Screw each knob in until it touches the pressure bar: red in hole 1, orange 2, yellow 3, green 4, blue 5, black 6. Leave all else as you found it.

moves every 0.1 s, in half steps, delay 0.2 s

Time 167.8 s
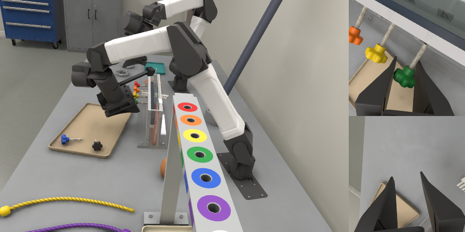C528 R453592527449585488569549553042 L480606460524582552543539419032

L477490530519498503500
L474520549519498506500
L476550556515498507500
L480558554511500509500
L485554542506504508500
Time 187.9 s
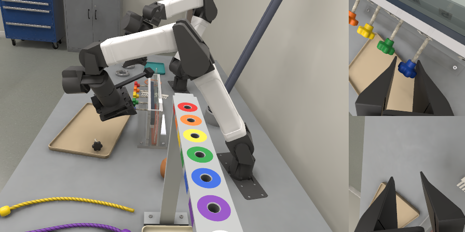C528 R453592527449585488569549553042 L478603449521578559545546423032

L506526505496504502500
L524506468487504497500
L528482448485502495500
L527452441487502494500
L525442440490500494500
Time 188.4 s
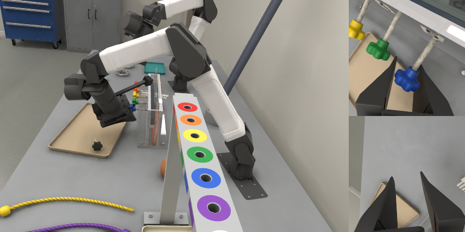C528 R453592527449585488569549553042 L479610450521580556543544421032

L517446452494500495500
L496466489504498498500
L476484522514498502500
L472514545517498504500
L473538559
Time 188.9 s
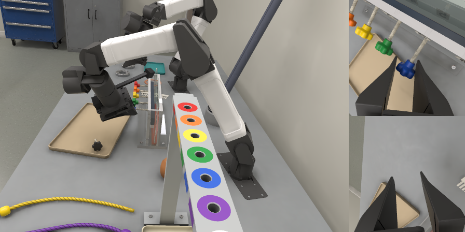C528 R453592527449585488569549553042 L479602447521579558544545422032

L477546551509500511500
L486544538505502510500
L505524507496504505500
L521506473487504500500
L527478450484504497500
